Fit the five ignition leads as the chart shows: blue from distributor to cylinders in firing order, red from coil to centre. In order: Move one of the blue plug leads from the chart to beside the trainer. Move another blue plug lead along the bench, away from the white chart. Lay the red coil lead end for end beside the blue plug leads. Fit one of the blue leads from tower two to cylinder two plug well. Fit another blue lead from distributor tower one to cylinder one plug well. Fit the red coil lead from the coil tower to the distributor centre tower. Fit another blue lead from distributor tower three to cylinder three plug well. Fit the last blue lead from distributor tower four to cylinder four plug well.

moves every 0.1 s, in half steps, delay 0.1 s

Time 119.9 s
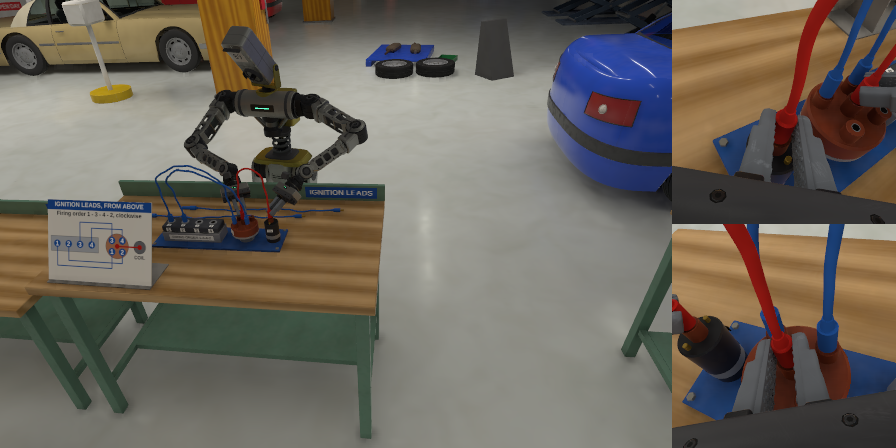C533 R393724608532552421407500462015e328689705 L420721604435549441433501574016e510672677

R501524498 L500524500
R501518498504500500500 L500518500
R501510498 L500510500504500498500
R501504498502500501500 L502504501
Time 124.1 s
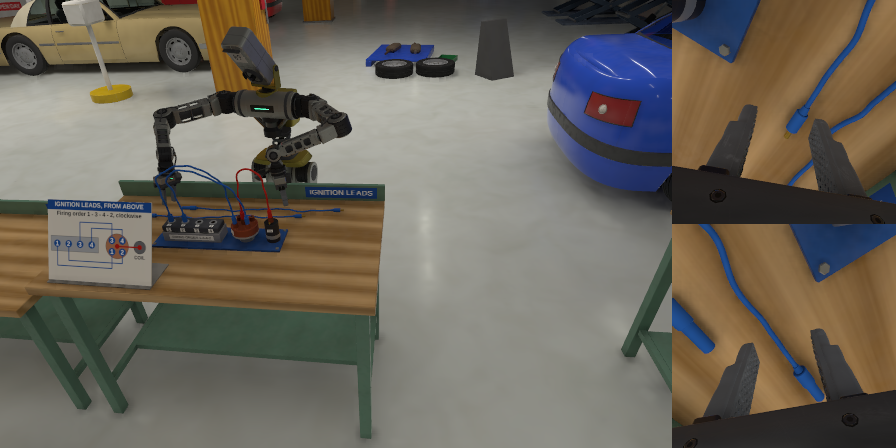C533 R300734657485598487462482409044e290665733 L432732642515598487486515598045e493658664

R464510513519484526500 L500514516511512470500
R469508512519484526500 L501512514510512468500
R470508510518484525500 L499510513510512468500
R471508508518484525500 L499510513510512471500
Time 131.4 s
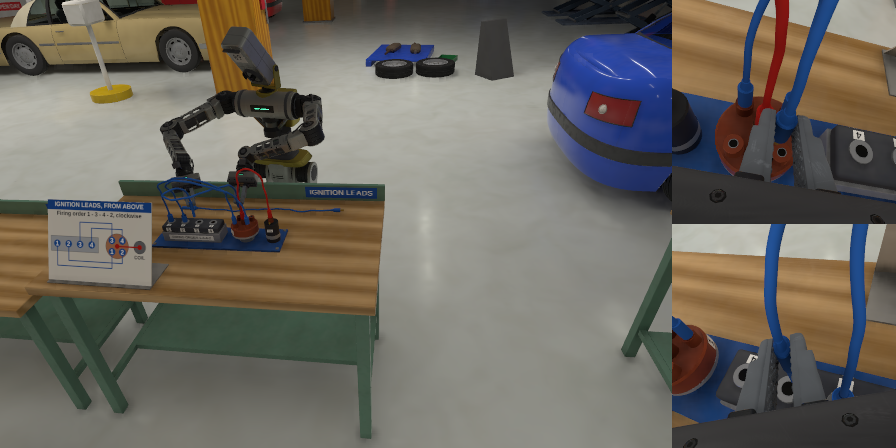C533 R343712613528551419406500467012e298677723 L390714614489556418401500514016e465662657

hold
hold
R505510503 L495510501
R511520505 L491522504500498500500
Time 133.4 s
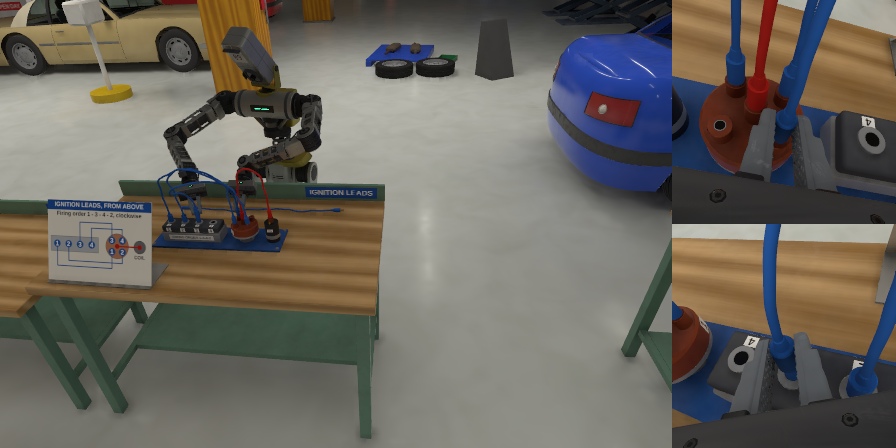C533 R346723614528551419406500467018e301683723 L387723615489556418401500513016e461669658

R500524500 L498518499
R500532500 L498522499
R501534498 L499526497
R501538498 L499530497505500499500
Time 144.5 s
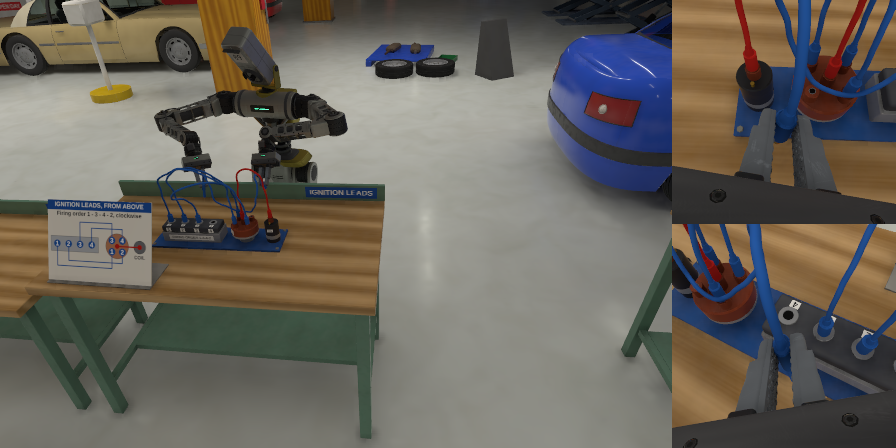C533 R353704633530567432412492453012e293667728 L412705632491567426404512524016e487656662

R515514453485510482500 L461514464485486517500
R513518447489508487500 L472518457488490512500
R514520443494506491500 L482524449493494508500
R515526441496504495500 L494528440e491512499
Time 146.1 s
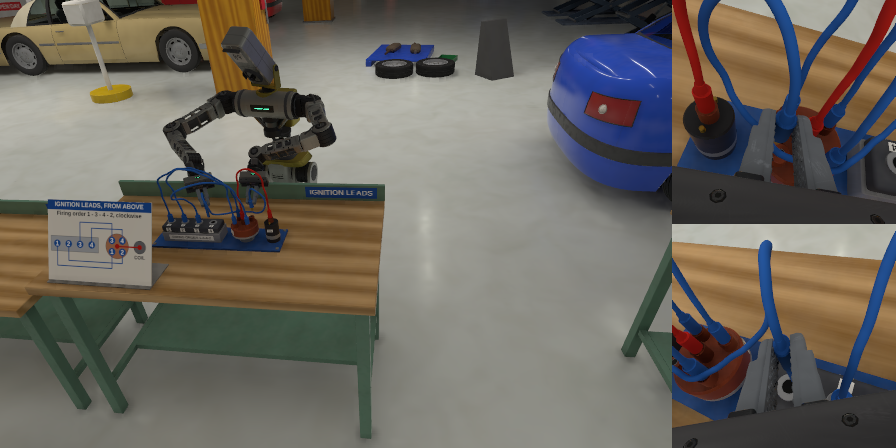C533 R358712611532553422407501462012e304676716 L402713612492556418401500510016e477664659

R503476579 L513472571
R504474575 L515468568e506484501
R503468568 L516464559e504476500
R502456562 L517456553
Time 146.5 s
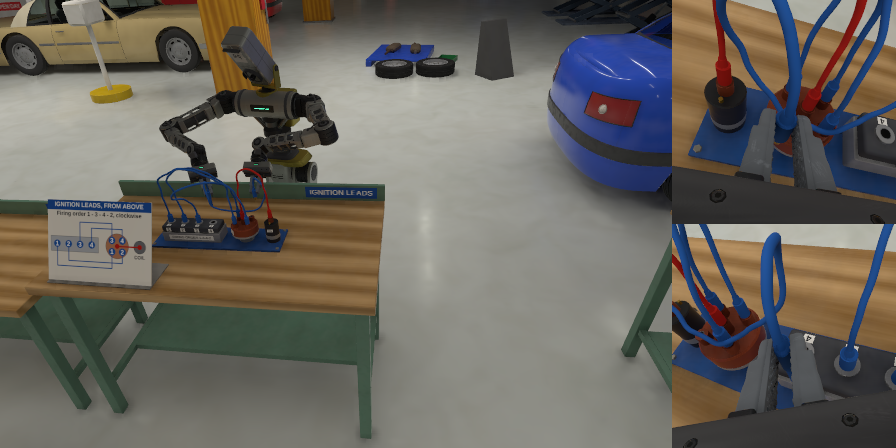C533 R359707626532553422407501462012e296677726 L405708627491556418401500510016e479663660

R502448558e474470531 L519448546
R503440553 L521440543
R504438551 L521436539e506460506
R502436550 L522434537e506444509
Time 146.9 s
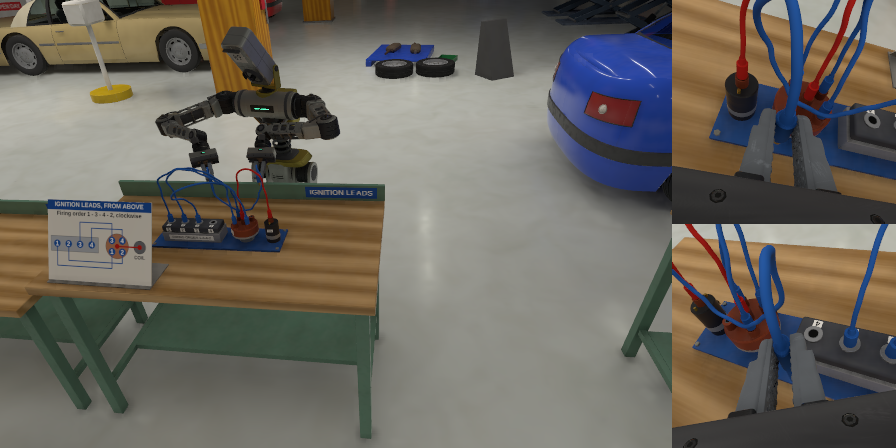C533 R359696639532553422407501462012e290671733 L409697637491556418401500510016e482657660

R500434549 L522434537e509436512
R502438546 L520440536e511432516
R501464529 L513464522e504456512
L504488505
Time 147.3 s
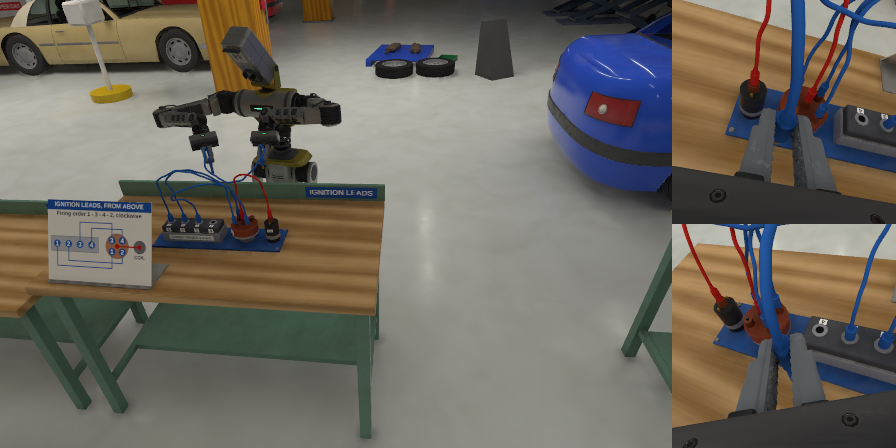C533 R360682650532553422407501462012e287664739 L413682646491556418401500510016e484644663

R499500497
hold
hold
hold
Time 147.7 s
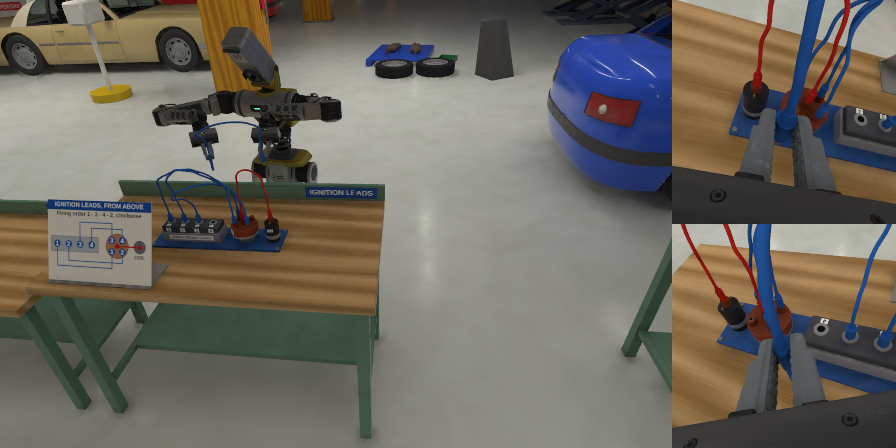C533 R360681651533553422407501462012e287664739 L414681646492556418401500510016e485642663

hold
hold
hold
hold
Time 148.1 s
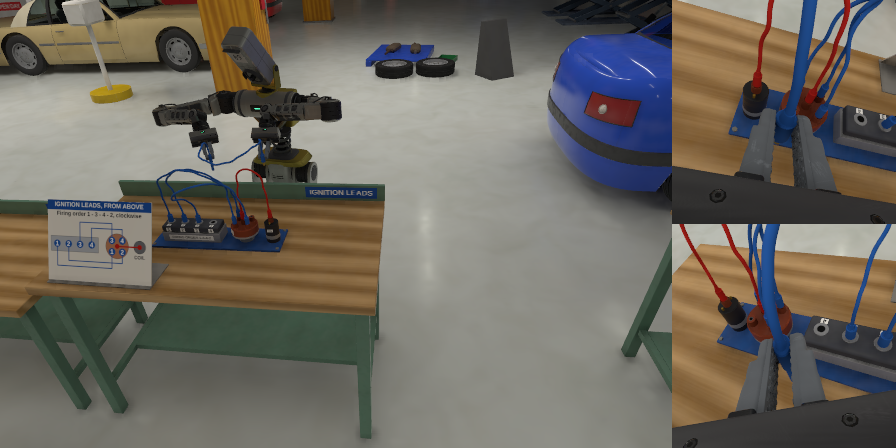C533 R360681651533553422407501462012e287664739 L414681646492556418401500510016e485642663

hold
hold
hold
hold
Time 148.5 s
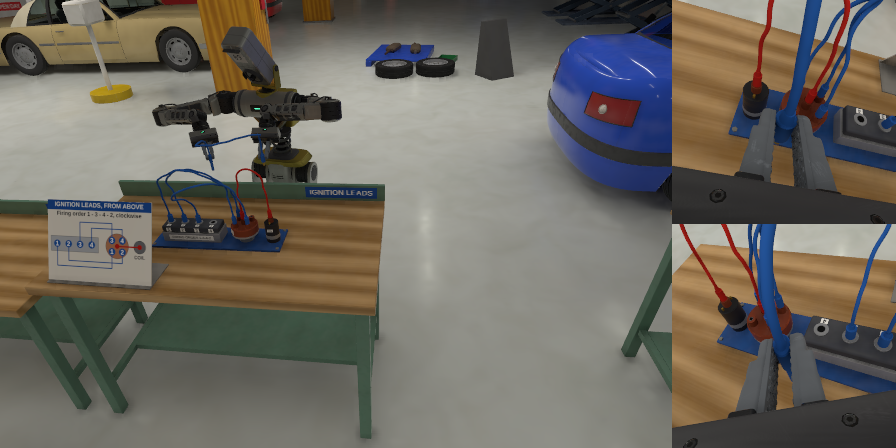C533 R360681651533553422407501462012e287664739 L414681646492556418401500510016e484642663

hold
hold
hold
hold
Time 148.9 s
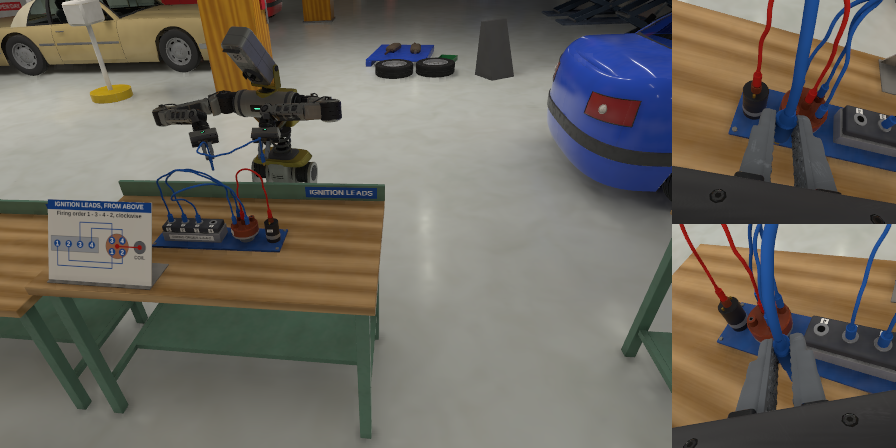C533 R360681651533553422407501462012e287664739 L414681646492556418401500510016e484642663

hold
hold
hold
hold
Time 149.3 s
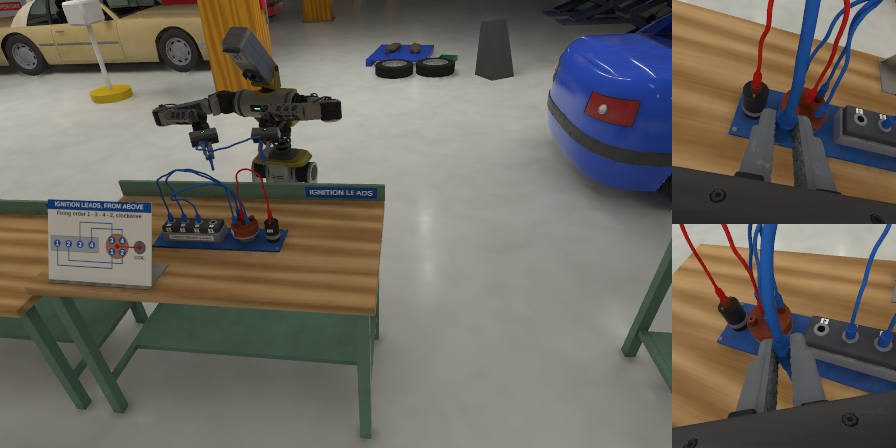C533 R360681651533553422407501462012e287664739 L414681646492556418401500510016e484642663

hold
hold
hold
hold
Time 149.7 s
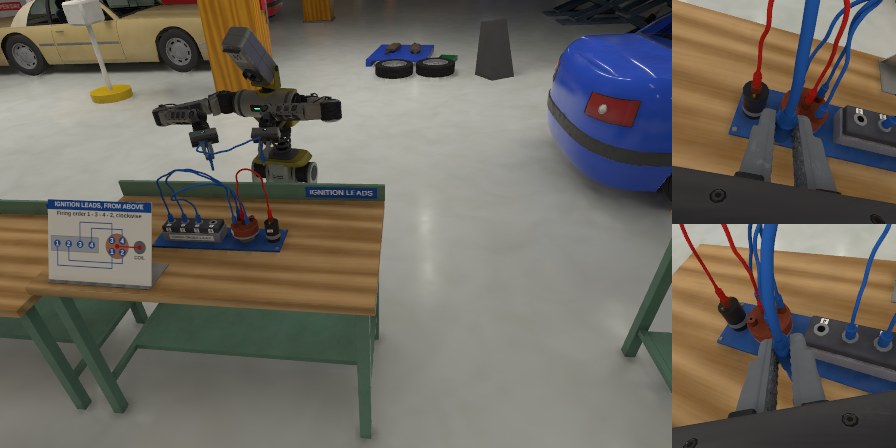C533 R360681651533553422407501462012e287664739 L414681646492556418401500510016e484642663

hold
hold
hold
hold
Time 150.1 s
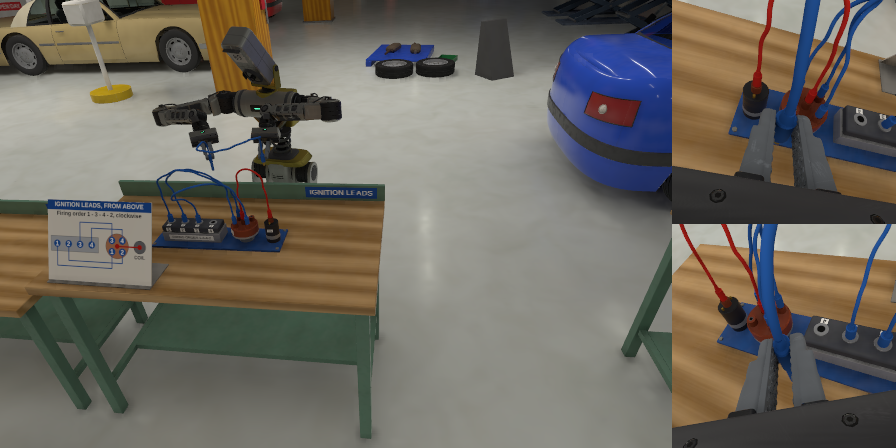C533 R360681651533553422407501462012e287664739 L414681646492556418401500510016e484642663

hold
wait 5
R494500456499502502500 L479502469
R487502410499504502500 L458508435498504499500
R484516395500506500500 L453522423500506500500
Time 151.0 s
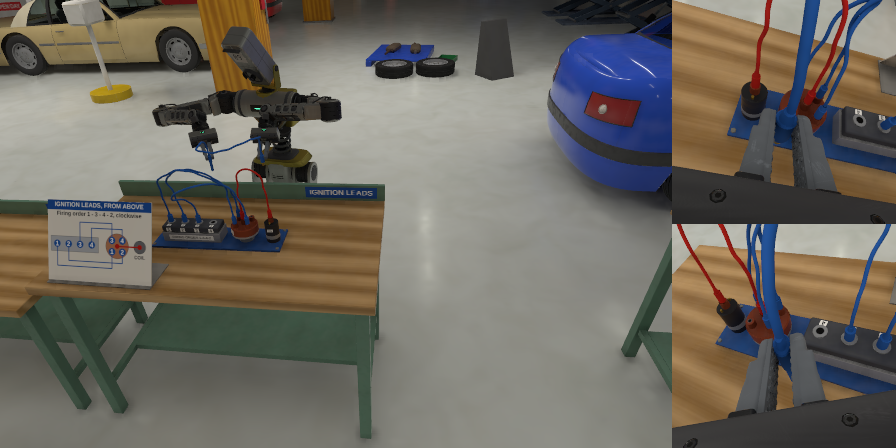C533 R359680648532553421407500463012e288664737 L412681644492556417401500510016e484642663

R488528404500506500500e528510449 L459532428500506500500
R492542425e528514458 L470542442e489520491
R496552441497502501500e524524468 L481554451499504502500e491524492
R501560452 L491560457e499528495
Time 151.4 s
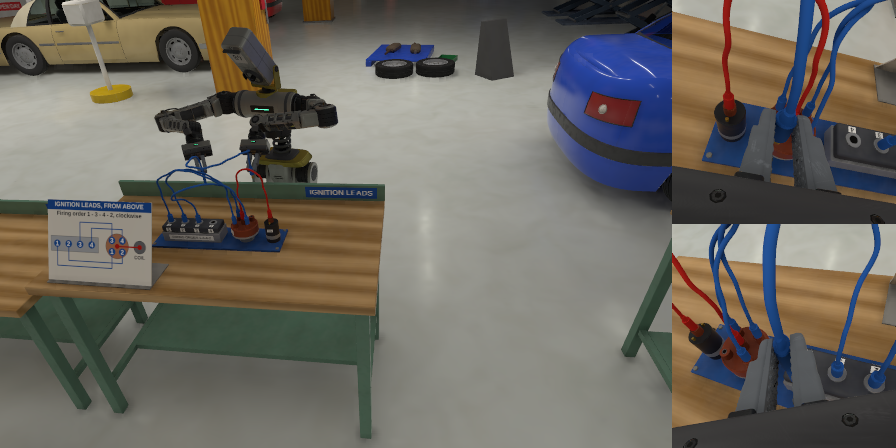C533 R357687627529554421406500466012e294666725 L404688628489556418401501513016e480647661

R504564458 L498564461500502500500
R504564463 L498564464
R505564465 L498564464
R505564465 L500564465
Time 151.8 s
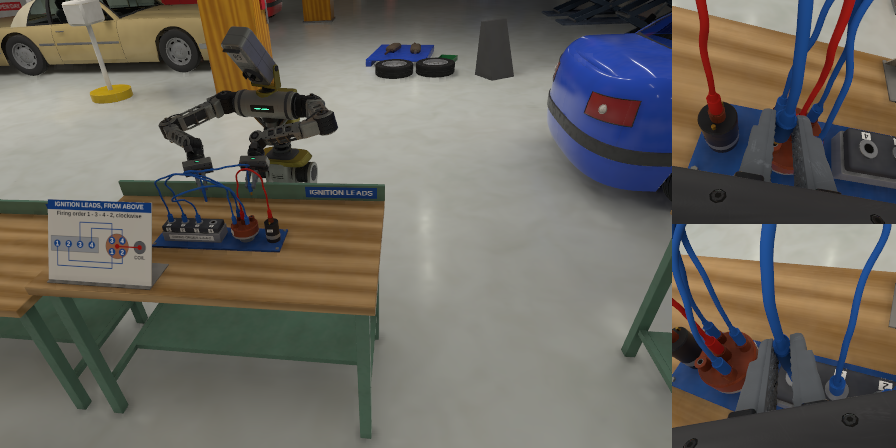C533 R357700617529553420406500466012e299673720 L402702619488556418401500515016e479654660

R506558466 L501558468
R504534479 L501534479
R500510496 L500512496
R499498502 L501500503
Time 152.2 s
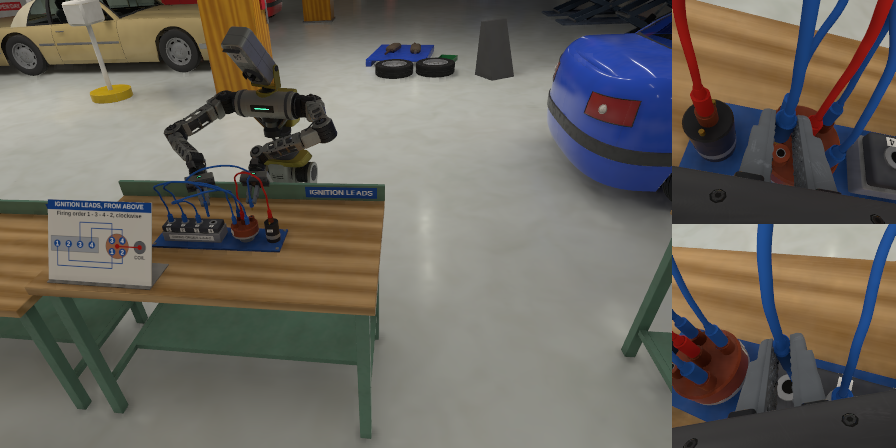C533 R358712610529553420406500466012e305679716 L402713612488556418401500515016e477660659

hold
hold
R500500500
hold
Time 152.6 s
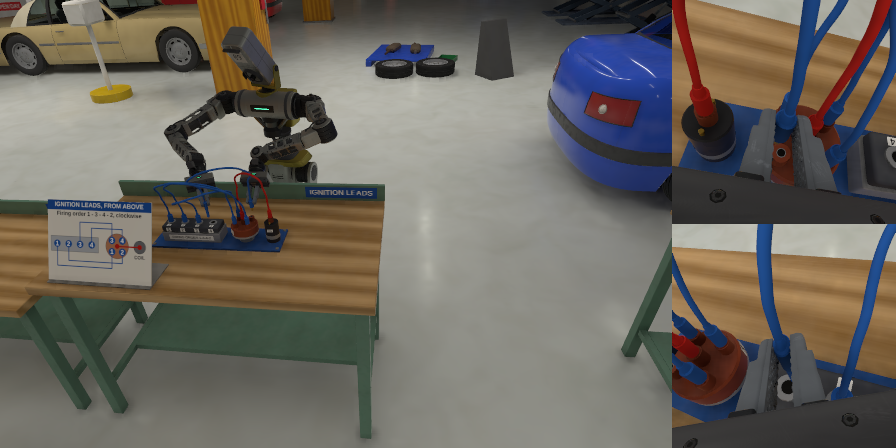C533 R358712611529553420406500466012e305679716 L402713612488556418401500515016e478661659

hold
hold
hold
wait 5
R506510501 L495510501
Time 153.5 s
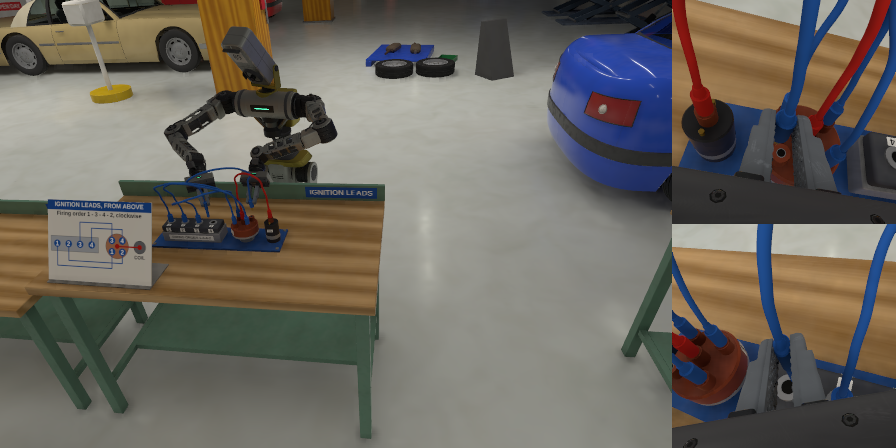C533 R358712611529553420406500466012e305679716 L402713612488556418401500515016e478661659

R511522505502502501500e505508499 L491522504e486506496
R513526506e505510499 L489528503
R511524505 L492524502
R507524504 L493522503
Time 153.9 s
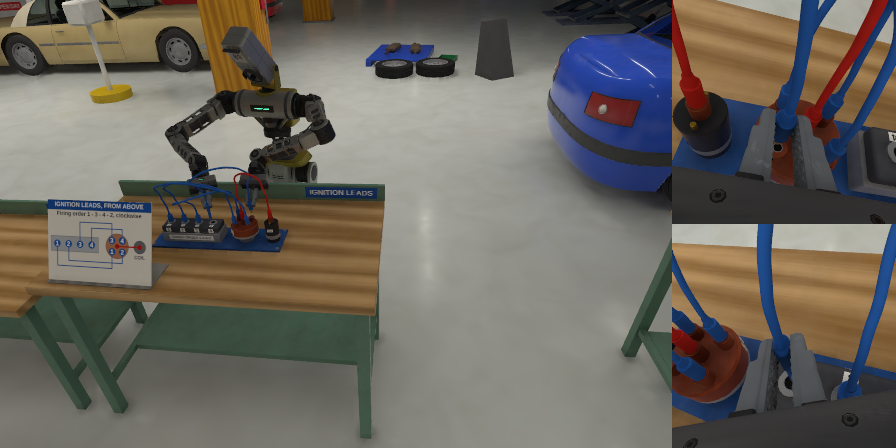C533 R360716611527553420405500467012e306680716 L401717613488556418401500515016e475662659

R503520502 L497518501
R502516501 L500518500
R500514500 L500516500
R500516500 L500518500
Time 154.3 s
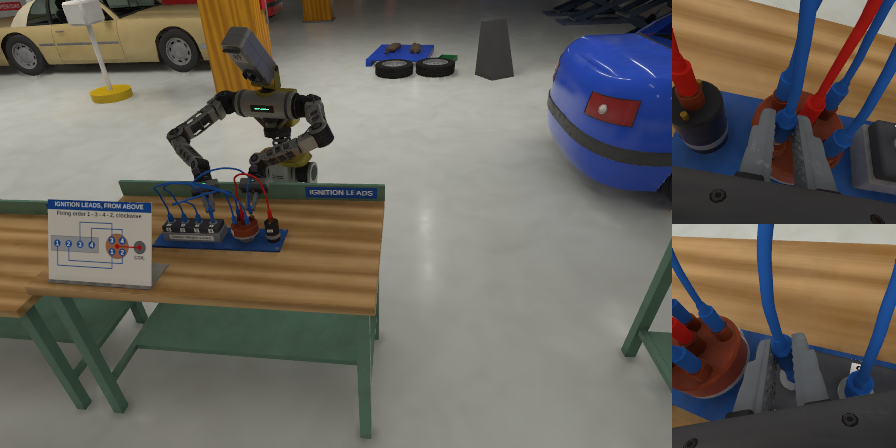C533 R361720612528553420406500467015e307683716 L400721613488556418401500515016e474665659

R500520500 L500522500
L500514500
hold
hold
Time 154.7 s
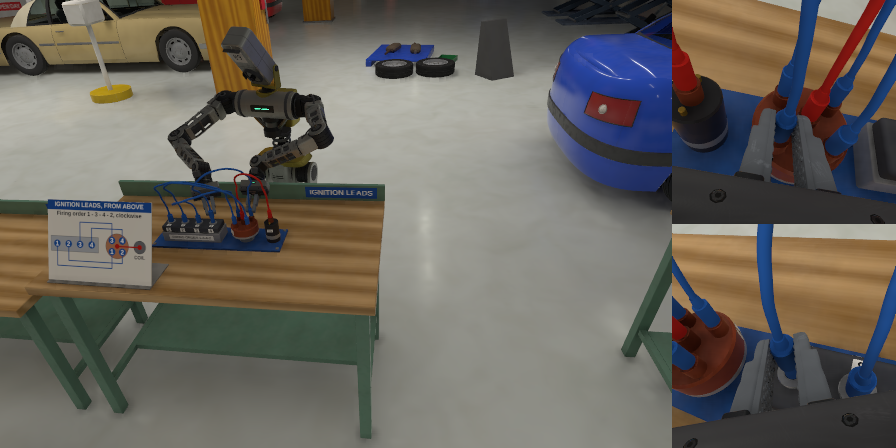C533 R361723612528553420406499467018e307685716 L400723613488555417401500515016e473666659

hold
R500512500 L498512499
R500524500 L498518499
R500532500 L498522499504502500500
R500536500 L499526497
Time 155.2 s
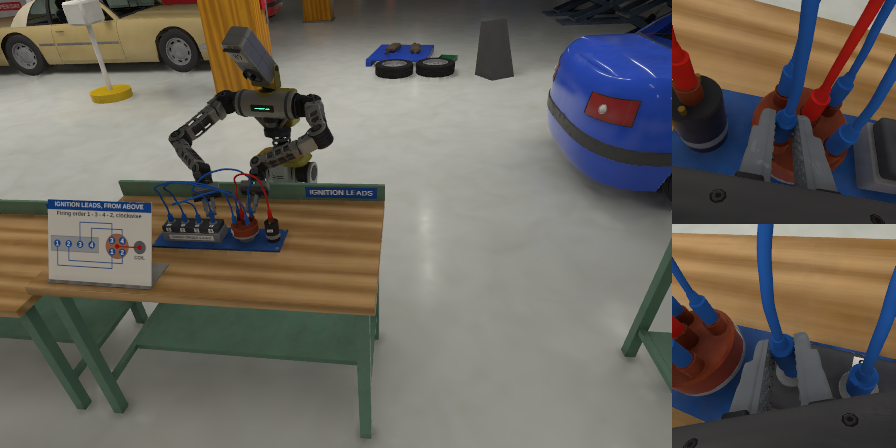C533 R361725612528552419406499467018e308686716 L400724613488555417401500514016e473667659

R501538498504500500500 L498530496
R501546498 L498530496
R501544498507500500500 L498528496
R502538497509500501500 L498532496
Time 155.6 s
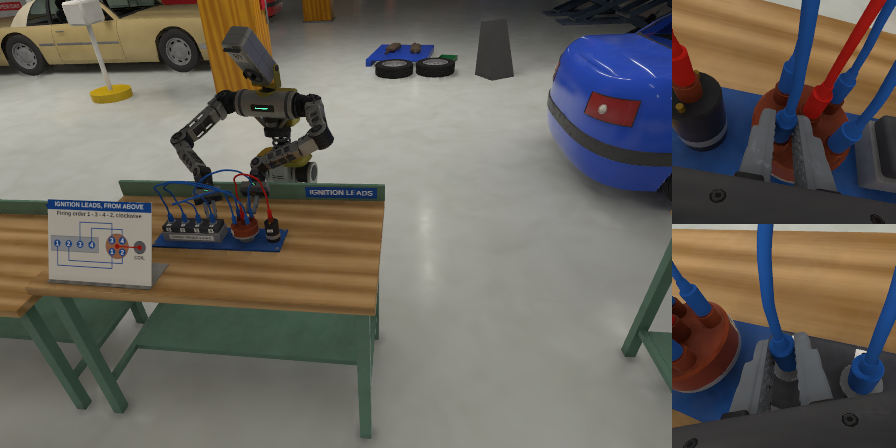C533 R361729612527552419405499467018e309688717 L400725613488555417401500515016e473667659

R502532497
L498530496
R501524498506500501500 L497524498
R501518498504500500500 L498518499e498494499
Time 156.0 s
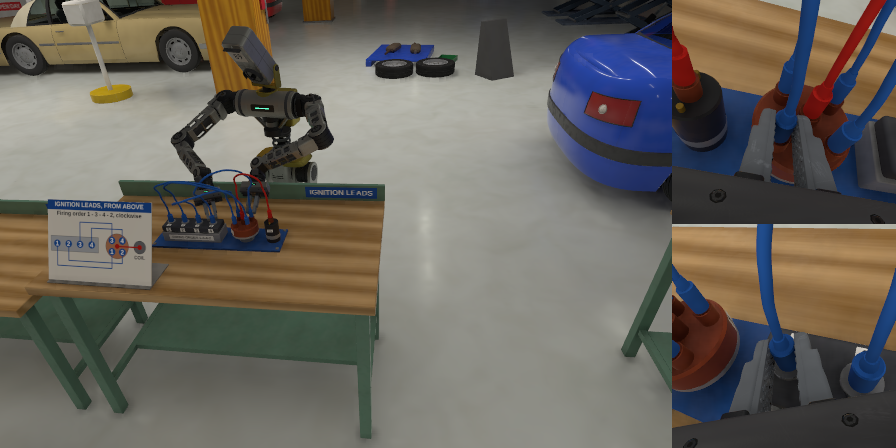C533 R361729612528553420406499467018e309689716 L400725613488554417401500515016e473668659

R501512498 L498512499
R500506500503500499500 L498506499503500499500
R500502500 L498502499
R500498500 L498498499
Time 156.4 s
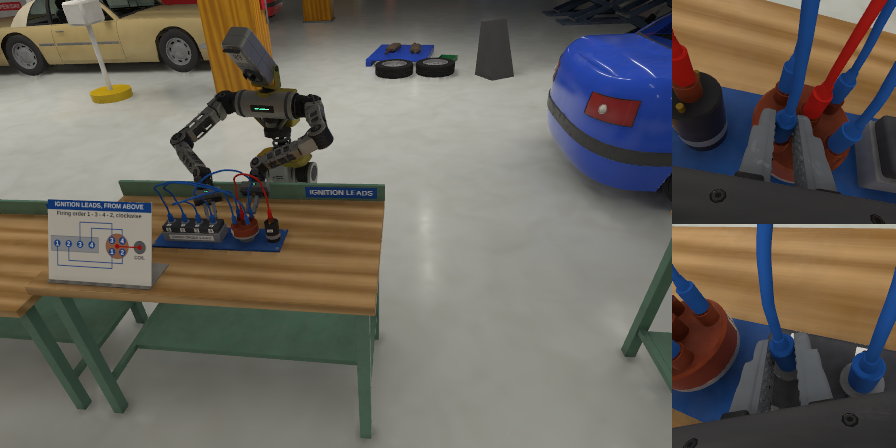C533 R361729612528553420406500467018e309689717 L400725613488555417401500515016e473667659

Re499488495
hold
hold
R502498501500500500510 L498498499500500500510
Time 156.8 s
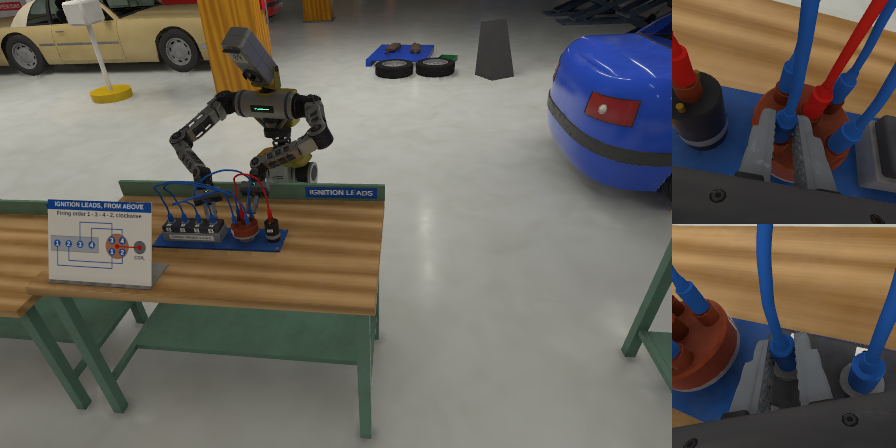C533 R361729612528553420406500467018e308688717 L400725613488556418401500515016e473666659

hold
hold
hold
R496500502 L501500505
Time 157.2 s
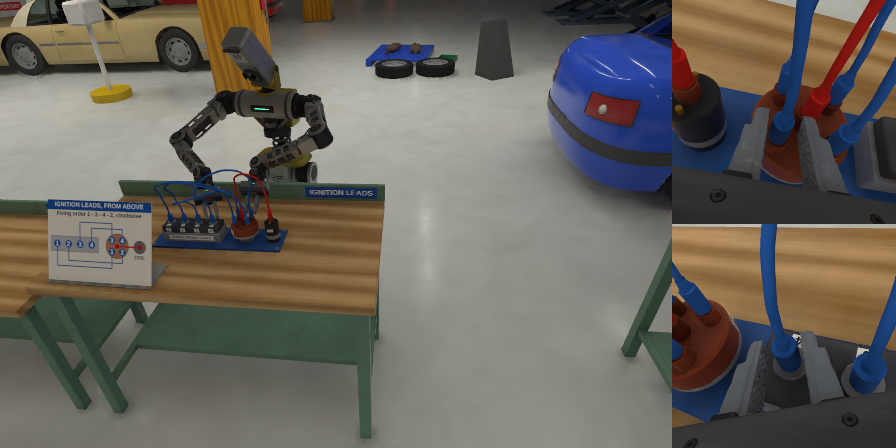C533 R361729612528553420406500467028e308688717 L400724613488556418401500515026e473666659

R491486518 L504486521
R486470538 L507468539
R481456554 L508454552
R479446562500500500506 L510446560500500500507
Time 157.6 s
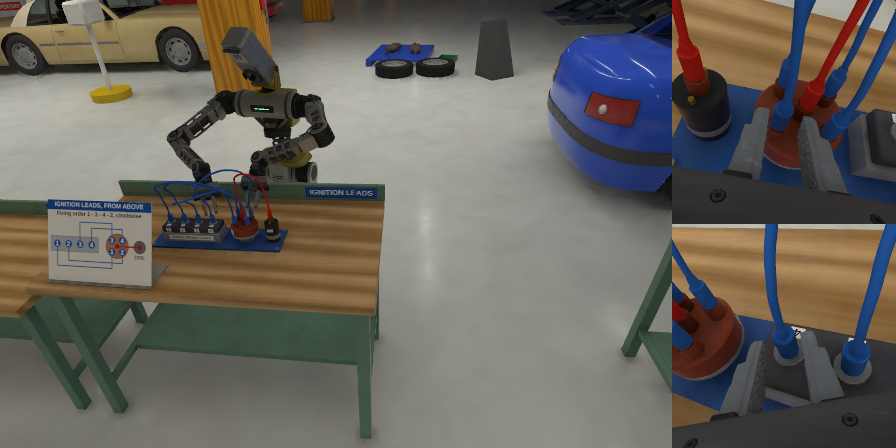C533 R359724618528553420406500467028e305687720 L401720619488556418401500515026e474665659

R475442569 L511444567e507470500
R473444575500500500537 L511446574500500500540
R472450581e452462564 L511450582500500500537
R473460579e458466566 L513460583e484474495
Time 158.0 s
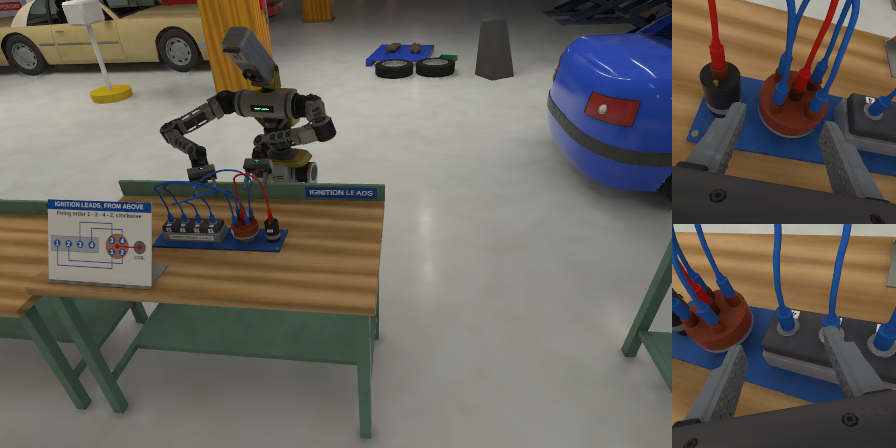C533 R353712634527553420405500468070e294681732 L403707635487556418401500515070e477659659

R483478548 L508478552e482478499
R495496516 L502494515e491490499
hold
hold
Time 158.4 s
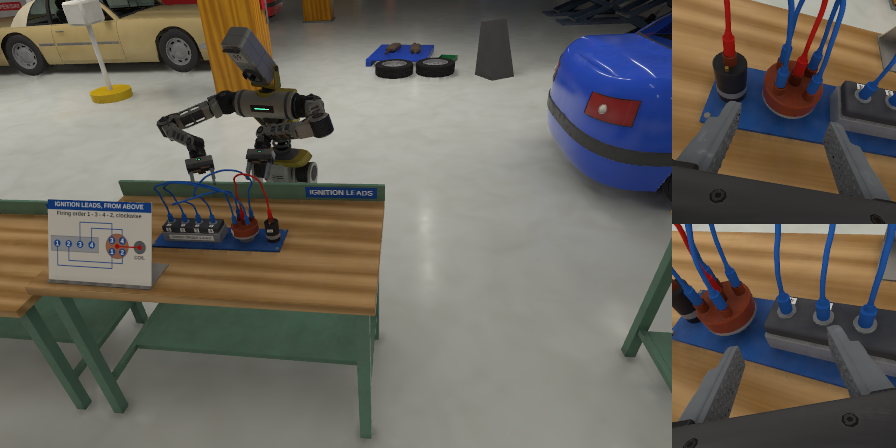C533 R350707643527553420405500467070e288677741 L404703644487556418401500515070e475655659

hold
hold
hold
L499500502
hold
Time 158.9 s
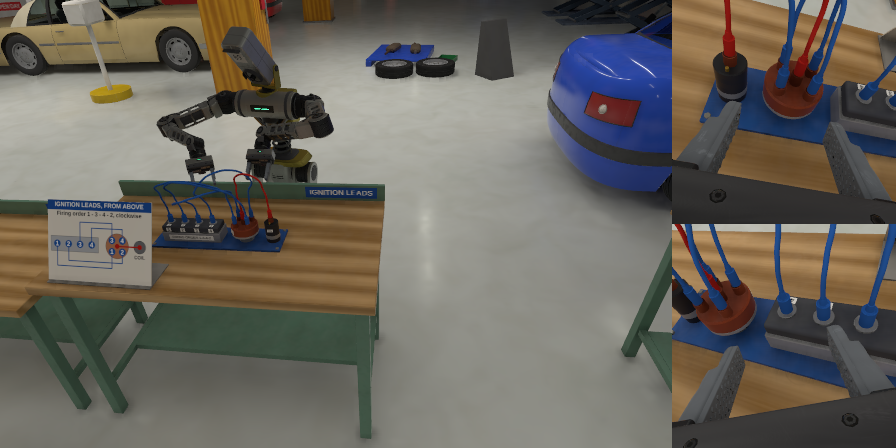C533 R350708642528553420405500467070e288677741 L404703644487556418401500515070e474655659

hold
hold
hold
hold
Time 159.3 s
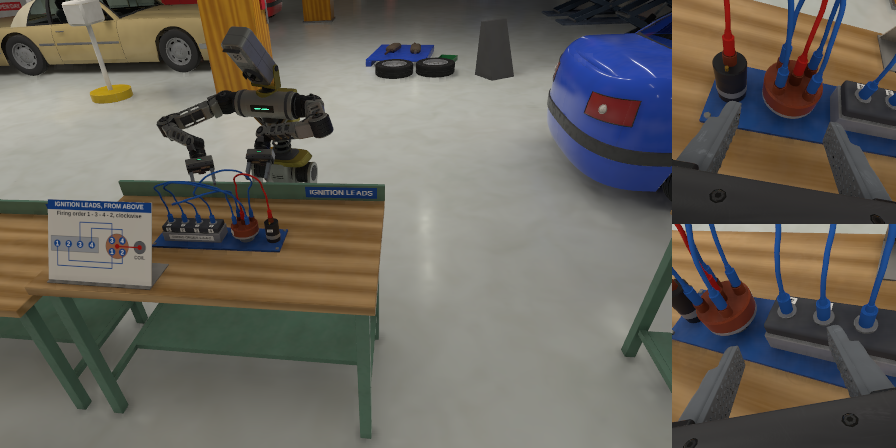C533 R350707642528553420405500467070e288677741 L404703644487556418401500515070e474655659

hold
hold
hold
hold
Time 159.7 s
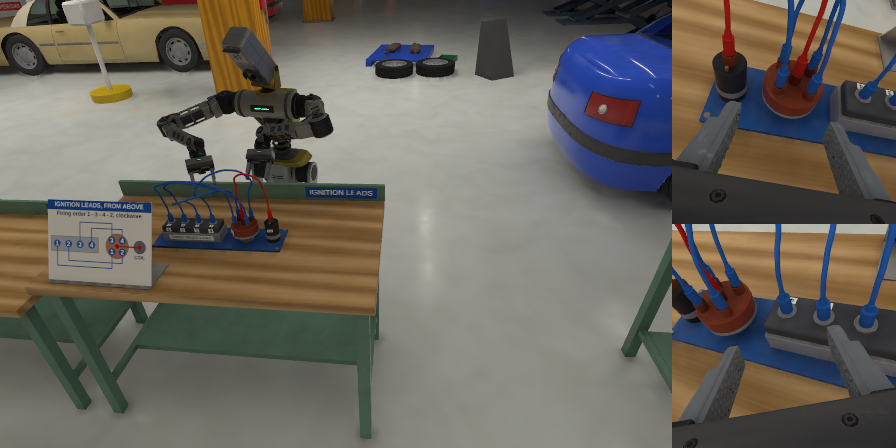C533 R350707642528553420405500467070e288677741 L404703644487556418401500515070e474655659

done
